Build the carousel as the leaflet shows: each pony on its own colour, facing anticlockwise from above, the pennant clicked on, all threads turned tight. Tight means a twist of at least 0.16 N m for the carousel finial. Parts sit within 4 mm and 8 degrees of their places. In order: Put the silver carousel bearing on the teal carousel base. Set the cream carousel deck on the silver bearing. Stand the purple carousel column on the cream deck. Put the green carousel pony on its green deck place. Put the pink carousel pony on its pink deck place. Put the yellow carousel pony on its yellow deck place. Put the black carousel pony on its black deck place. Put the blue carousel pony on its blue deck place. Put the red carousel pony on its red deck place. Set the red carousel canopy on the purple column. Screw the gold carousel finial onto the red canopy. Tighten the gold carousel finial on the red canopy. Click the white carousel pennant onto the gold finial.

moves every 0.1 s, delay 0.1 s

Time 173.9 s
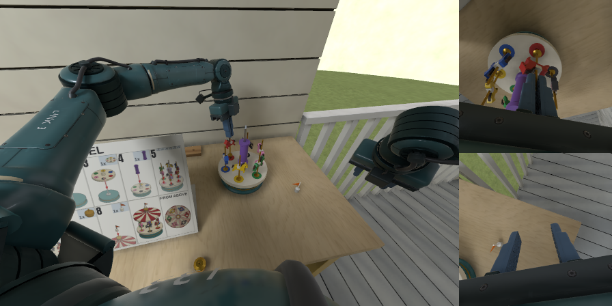C540 R585575314539585537567501426046e620522244 L498581371516598490553500585004e433525327 E520540

L500505500
L500505500
L500505500
L500504500
L500503500
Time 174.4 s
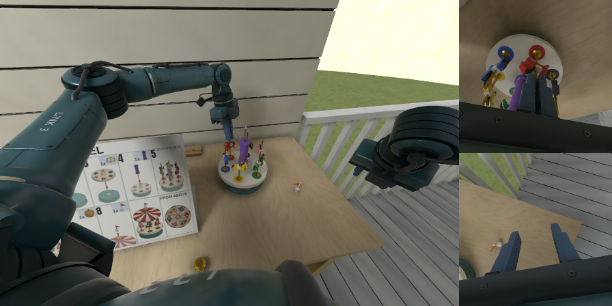C540 R585575314539585537567501426046e620522244 L498584371516598490553500585004e433526327 E520540

hold
hold
L500501500500500500517
hold
hold
hold
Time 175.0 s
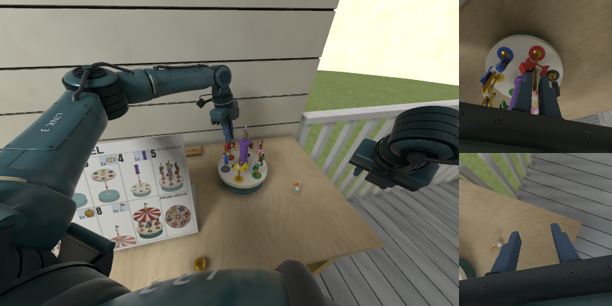C540 R585575314539585537567501426046e620522244 L498584371516598490553500585015e432526327 E520540

hold
hold
L500496501
L498488501
L491480501
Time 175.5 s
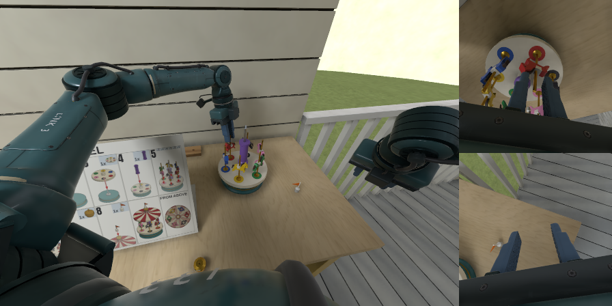C540 R585575314539585537567501426046e620522244 L498583371516598490553500585021e432525327 E520540

L480474500501499501500
L466480496501498502533e472488491
L452492492502497503500e459491486
L443503489502496504500e452497482
L442508488501496504500
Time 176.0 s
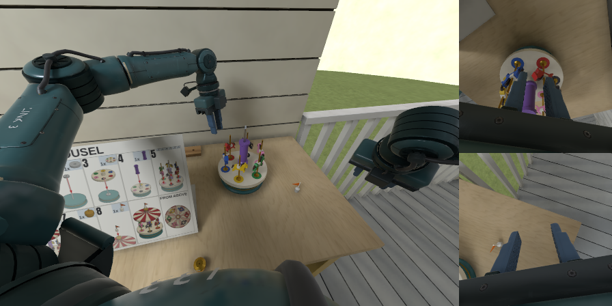C540 R585575314539585537567501426046e620522244 L483574370514599493551499586030e420521323 E520540

L443509488501496504500
L443511488502496504500
L443511488502496504500
L443510488501496504500
L443511488501496504500e468509471
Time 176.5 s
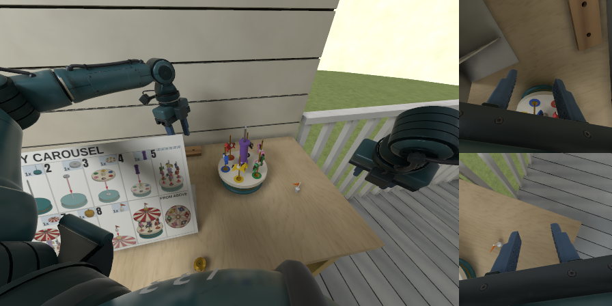C540 R585575314539585537567501426046e620522244 L451580363507600497544499590054e396525310 E520540

L444511488501496504500
L444511488502496505500
L443511488501496505500
L444511488501496504500
L444511488501496504500
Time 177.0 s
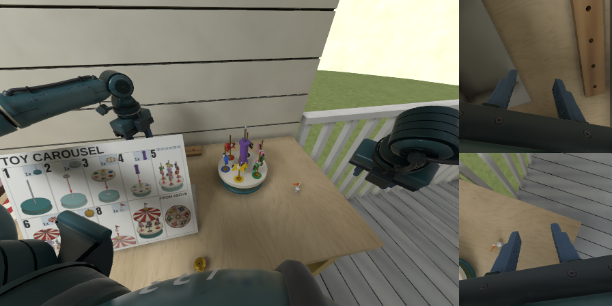C540 R585575314539585537567501426046e620522244 L420586356500600500537500593054e379533293 E520540

L444510488501496505500
L443510488501496505500
L443510488502496504500
L442510488502496504500
L443510488501496505500e495513479
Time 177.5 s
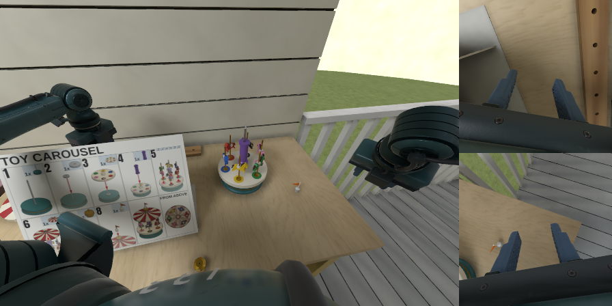C540 R585575314539585537567501426046e620522244 L389592350493600503530500595054e371541277 E520540

L443510488501496505500
L444509488501496504500
L443509488501496505500
L443508488501496505500
L443508488501496505500e499504494
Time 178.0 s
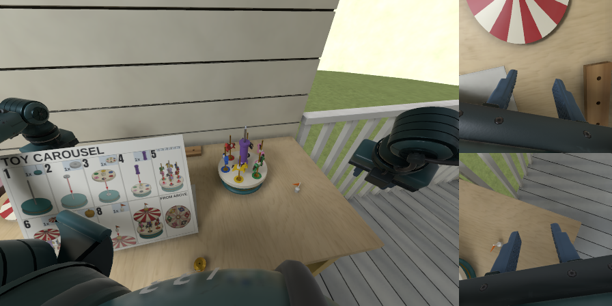C540 R585575314539585537567501426046e620522244 L354598343483599504522499598054e368547265 E520540

L444508489501496505500e500503497
L447508489501496504500e500501502
L456506491500497503500
L470504494500498503500
L484502497
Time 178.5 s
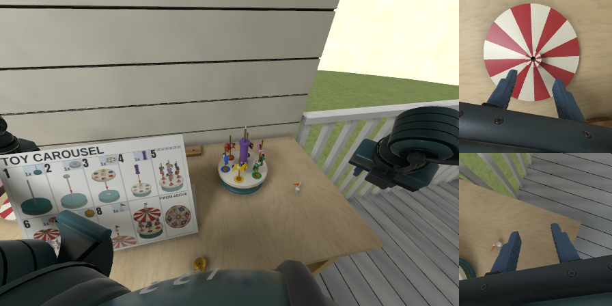C540 R585575314539585537567501426046e620522244 L328602337477597504516500599054e369547266 E520540

hold
L499500501
hold
hold
L500506501500500500494
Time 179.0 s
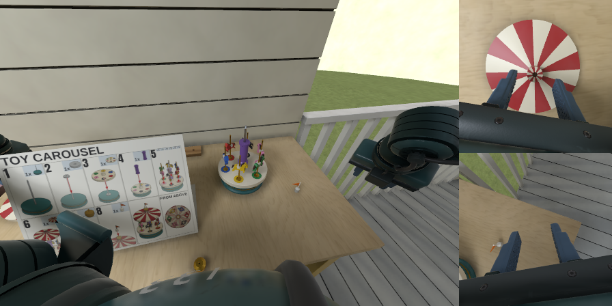C540 R585575314539585537567501426046e620522244 L323602337475597504515500599054e369547266 E520540

L499513501500500500487
L498521501
L499525501
L500520500
L500512500501500500460
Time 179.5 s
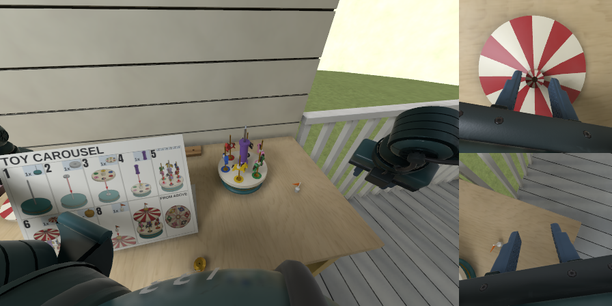C540 R585575314539585537567501426046e620522244 L323612337475597504515500599041e369546268 E520540

L500505500
hold
hold
L500499500
L500493500
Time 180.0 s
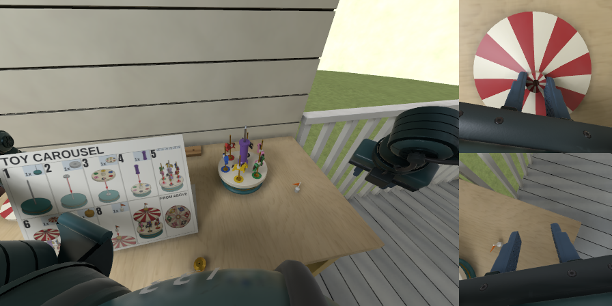C540 R585575314539585537567501426046e620522244 L323614337475597504515499599026e369546268 E520540

L502484501
L513477504499502500500
L525472509500504500500e499504494
L537472513500507501500
L547473515500510500500
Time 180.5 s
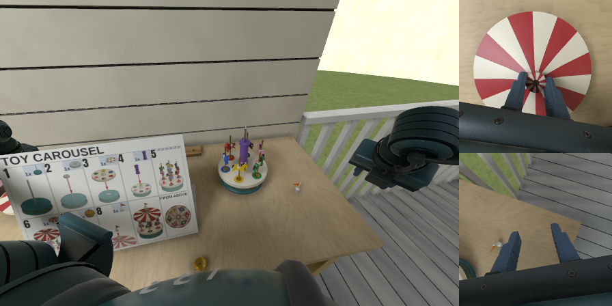C540 R585575314539585537567501426046e620522244 L329605339475597505518500598026e369547266 E520540

L552475516500511500500
L553478517500512500500
L554480517500513499500
L555480517499514499500
L554480517499514500500
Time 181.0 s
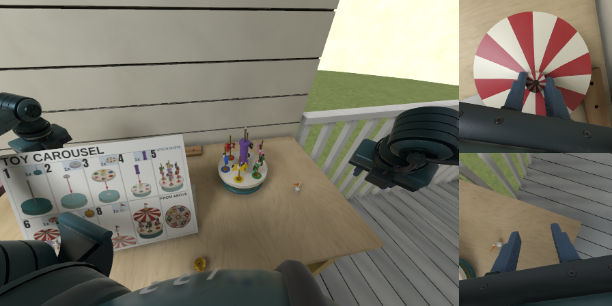C540 R585575314539585537567501426046e620522244 L356592347477597510539499592026e369545267 E520540

L555481517500515500500
L554481516500516499500
L555481516500517499500
L555481516500518500500
L555481515500519500500
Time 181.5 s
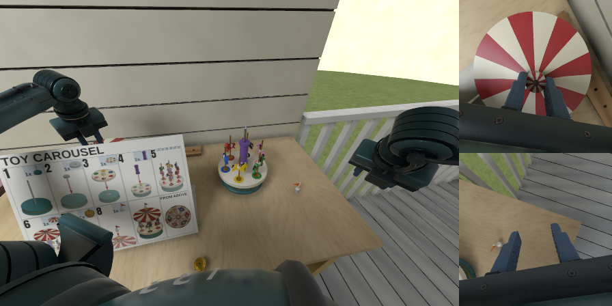C540 R585575314539585537567501426046e620522244 L386581356481597516564500577026e371540278 E520540

L556481514500519500500
L556481514500520500500e515483527
L556480514500520499500e518480528
L555479513500520499500e519480526
L555479512500521500500
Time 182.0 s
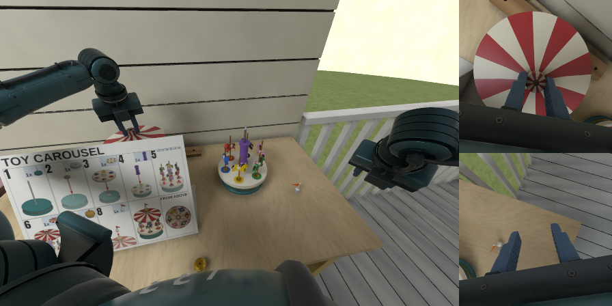C540 R585575314539585537567501426046e620522244 L420569364489597522589500545026e382529296 E520540

L555479511501520500500
L556478509501519500500
L556478507500519500500
L556477506500518500500
L555478504500516499500e533480520
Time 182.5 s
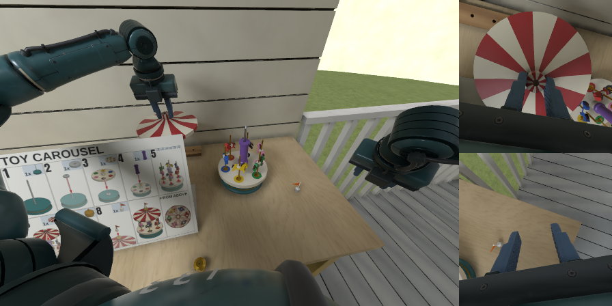C540 R585575314539585537567501426046e620522244 L448558369496597525599500513026e394521307 E520540

L553479500500514499500e532481516
L549480498501512500500e532483514
L536486498501509500500
L523491499500505500500
L510496499500502499500
